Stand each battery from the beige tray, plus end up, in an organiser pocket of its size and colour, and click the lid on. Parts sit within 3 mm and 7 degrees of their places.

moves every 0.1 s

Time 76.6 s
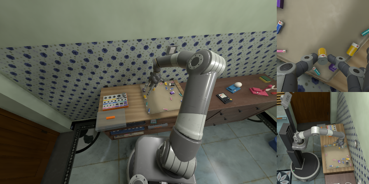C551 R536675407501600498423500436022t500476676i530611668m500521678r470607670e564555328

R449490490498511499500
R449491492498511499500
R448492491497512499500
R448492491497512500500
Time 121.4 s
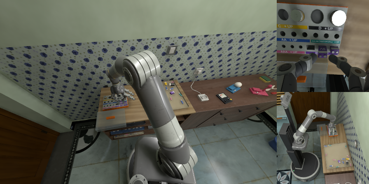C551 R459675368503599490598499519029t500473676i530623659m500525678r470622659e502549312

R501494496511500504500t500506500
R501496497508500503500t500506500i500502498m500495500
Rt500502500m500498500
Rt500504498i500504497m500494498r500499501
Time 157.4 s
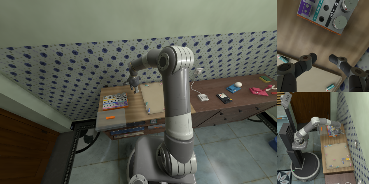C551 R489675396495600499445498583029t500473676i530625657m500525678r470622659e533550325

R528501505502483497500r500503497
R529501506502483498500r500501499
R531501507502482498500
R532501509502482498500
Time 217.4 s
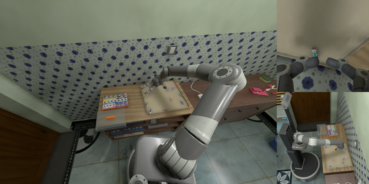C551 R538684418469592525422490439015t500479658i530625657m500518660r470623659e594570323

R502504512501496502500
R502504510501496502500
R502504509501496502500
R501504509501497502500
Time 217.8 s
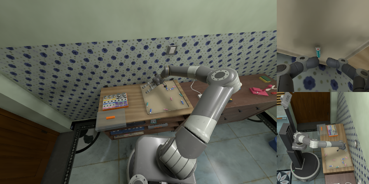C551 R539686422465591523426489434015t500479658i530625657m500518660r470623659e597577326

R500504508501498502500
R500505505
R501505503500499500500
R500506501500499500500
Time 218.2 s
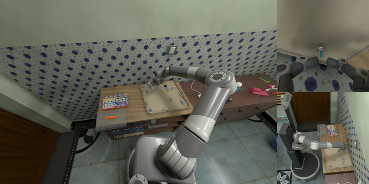C551 R539688425463590523428488432015t500479658i530625657m500518660r470623659e598581328

R500505500
R500503500
hold
hold
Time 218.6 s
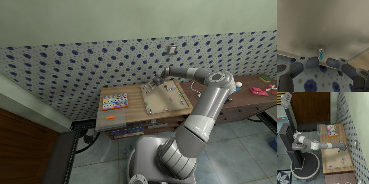C551 R539690425463590523428488432015t500479658i530625657m500518660r470623659e598582328

hold
R500508500
R500515500500499500500
R500515500
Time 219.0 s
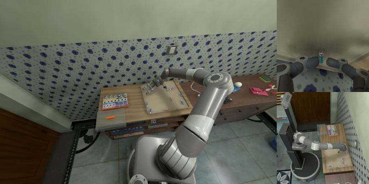C551 R539694425463590522429488431015t500479658i530625657m500518660r470623659e598584329

R500511500500499500500
R500508500
R500507500
R500505500
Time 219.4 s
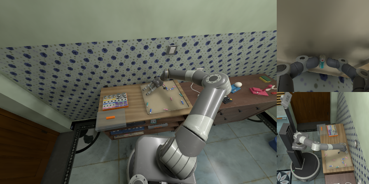C551 R539698425462590522429488431015t500479658i530625657m500518660r470623659e598587330

hold
hold
Rt500504500m500496500r500502498
Rt500505500m500495500
Rt500505500m500495500
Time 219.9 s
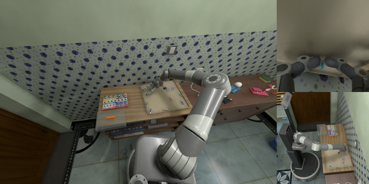C551 R539698425462590522429488431010t500482658i530625657m500515660r470622660e598587330

Rt500504500m500495500
Rt500499500m500499500
Rt500500499i500498502m500498498r500501499
Ri500496503r500499500
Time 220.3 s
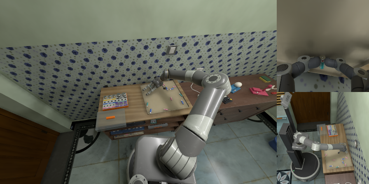C551 R539698425463590522429488431007t500483658i530624658m500513660r470621661e598587330

Rt500502499i500496503m500497499
Ri500496503r500500499
Ri500495504
Rr500504497
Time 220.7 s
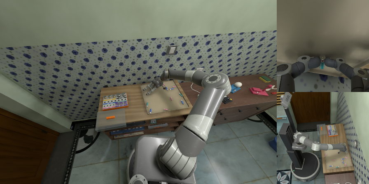C551 R539698425462590522429488431007t500483658i530618662m500513660r470615665e598587330

Ri500496503
R500499500t500503499i500495504m500496498r500502498
R499497500i500493505r500499501
R494489496499502499500i500493505r500497502
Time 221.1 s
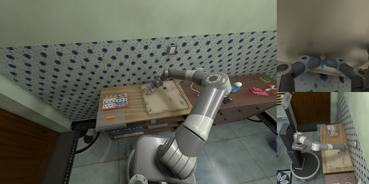C551 R539697425463590522429488431007t500483658i530612667m500513660r470617664e598587330

R488482492497505497500r500495503
R479481486495509494500t500503498i500496502r500496503
R472484481493512492500r500495504
R469486479491513492500i500498501r500494504
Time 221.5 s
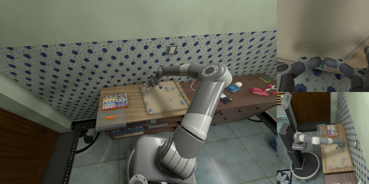C551 R529689418474595519418489443007t500483658i530606670m500513660r470612668e587572330

R468486480490513492500i500499501r500498501e459474505
R469486480489513493500e461479504
R469486479489514494500r500499500e462483504
R469487480489514494500
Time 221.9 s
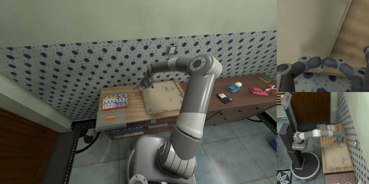C551 R516683409487599508407490464007t500483658i530606671m500513660r470609669e569562332

R469488481489513494500r500496502
R468489482489513495500
R469489482488513496500
R469490482488513497500
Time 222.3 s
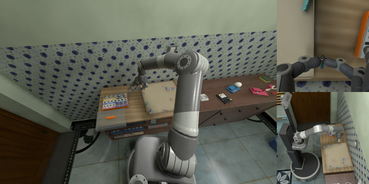C551 R502678400494600493401493485007t500483658i530606671m500513660r470606670e556560334

R470492483488513498500
R470493484488513499500
R470494485488514499500
R471495486488514499500
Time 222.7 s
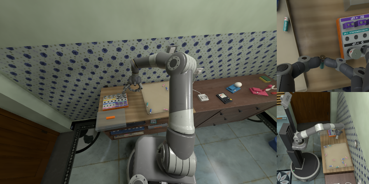C551 R490676393493597479400494504007t500483658i530606671m500513660r470606671e546563337

R472496486488513500500
R471496487488513501500
R471497487489514502500
R471499488489514503500
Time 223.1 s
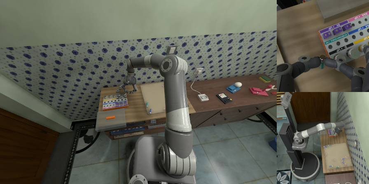C551 R476674386485591462404496529007t500483658i530606671m500513660r470606671e541568341

R471499488489514503500
R471499489489514504500
R471500488489514504500e502515508
R472500488489514505500e504514508
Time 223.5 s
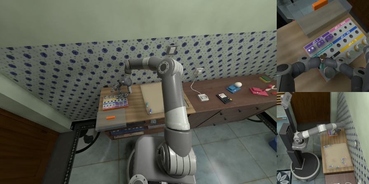C551 R462674381472583452413499549007t500483658i530606671m500513660r470606671e539574344

R472500488489514506500
R473501489491513506500
R476504489492512506500
R484509493494509504500
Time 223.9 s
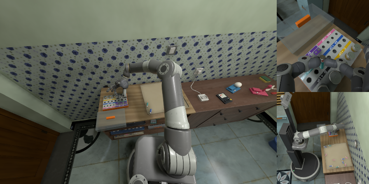C551 R452674376458574448422500563007t500483658i530606671m500513660r470606671e540579347

R494515497
R498511499500501501500
R500504500
R501500500
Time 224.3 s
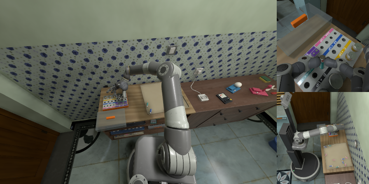C551 R450678376454572448425500566007t500483658i530606671m500513660r470606671e541582348

hold
hold
R500504500500500501500t500502499i500501499m500497499r500501499
R500507500i500503498r500503498
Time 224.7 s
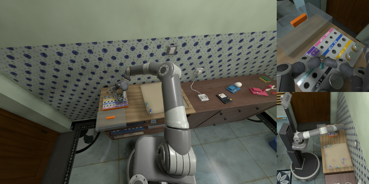C551 R450680376454572448425499566007t500483658i530606671m500513660r470606670e541582348

R500509500i500505497r500505497
R499508500i500506496r500506497
R500506500i500505496m500498499r500505497
R500504500t500501499i500505497r500504497
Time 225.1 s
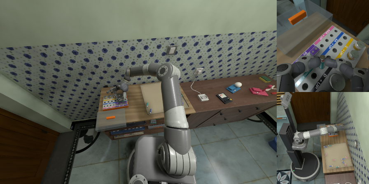C551 R449683376454572448425499566007t500483658i530612666m500513661r470613666e541584349

R500503500498500503500i500504497r500503498
R500502499495500505500r500503498
R501502501495500505500i500501499
R502503503496500503500i500502499r500501499
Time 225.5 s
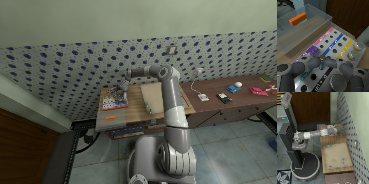C551 R449684376450566444425499566007t500483658i530616664m500513661r470616664e542589351

R503502503502501498500
R503501502509501492500i500501499r500502499
R502499502512500489500i500501499
R502499502512500489500
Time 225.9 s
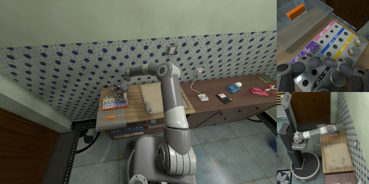C551 R451684377457577453425499566007t500483658i530617663m500513661r470618663e540583349

R502500502512500489500r500502498
R502499502513500489500
R501499502513500489500
R501500501512499489500
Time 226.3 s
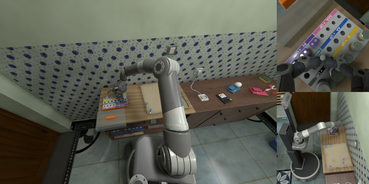C551 R452685379471591469425499566007t500483658i530618663m500513661r470616664e533571342

R501502500511500490500
R500503499511500490500
R499503499511500490500
R498503499510500491500
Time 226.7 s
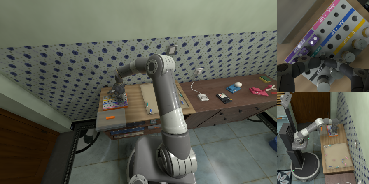C551 R452686379485598484425499566007t500483658i530618663m500513661r470616664e524563336

R499502499506500495500
hold
hold
R500500500500499500500
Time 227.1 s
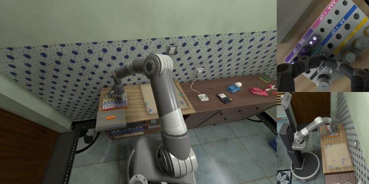C551 R452687379488598488425499566007t500483658i530618663m500513660r470616664e521561333

hold
Rm500499500r500502498
Rt500500499m500499500r500501500
Rt500498500m500502500
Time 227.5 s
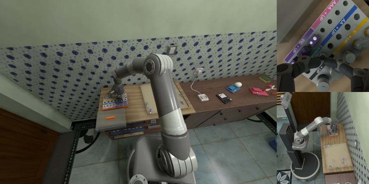C551 R452687379488598488425499566007t500483658i530618663m500513661r470615665e521562334

Rt500497500m500503500r500501499
Rr500499501
Rt500499500i500502498m500502500r500503498
R501494500i500505496r500506495
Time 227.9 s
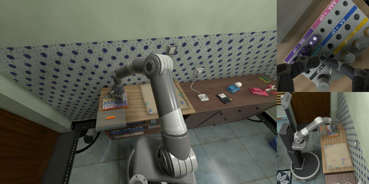C551 R452687379488598487425499566012t500481658i530619662m500516661r470617663e521562333

R503484500i500505496r500507494
R515480501500498501500i500504496
R535485503499494502500i500502498r500505496
R550493505498492502500
